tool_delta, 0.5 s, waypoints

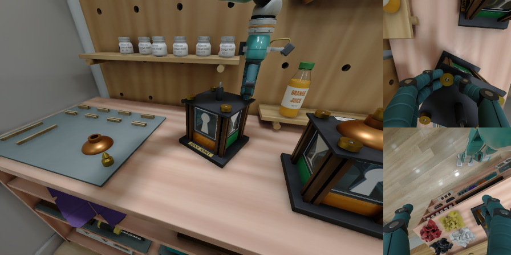R 345 -68 -206, 0 100 0, -71 0 71, 126, tips 0 -75 146, 12 74 147, -12 74 147. L 165 137 410, 0 100 0, -34 0 -94, 17, tips 0 19 145, 12 -15 146, -12 -15 146. Base. Head 45 32. Camera 318, 0 53 85, 100 0 0

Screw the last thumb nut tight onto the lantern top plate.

R500500500 L500500499500500597502t500502500i500498500m500498500 E499500
